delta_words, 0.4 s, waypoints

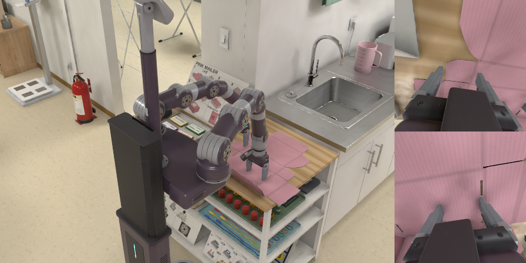R 271 1378 1653, 0 100 0, 68 0 -73, 85. L 207 1360 1897, 3 100 -4, 66 -5 -75, 80. Base. Camera 1393, -1 57 82, 100 1 0

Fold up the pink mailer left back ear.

R down 5 tipaway 0 open 1 L right 2 down 22 near 1 tipaway 1 B500500500
